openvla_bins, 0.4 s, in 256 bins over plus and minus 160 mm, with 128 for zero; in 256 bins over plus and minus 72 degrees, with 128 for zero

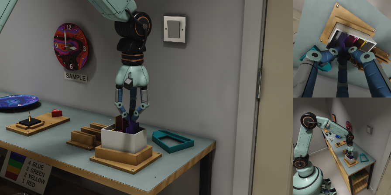R -42 51 1045, -3 96 28, -83 -18 53, 0, tips 0 -8 145, 4 5 145, -5 5 145. Base. Camera 472, -1 -96 -27

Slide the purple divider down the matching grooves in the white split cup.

128 140 132 128 128 128 83 128 128 128 128 128 128 128 128 128 128 128 128
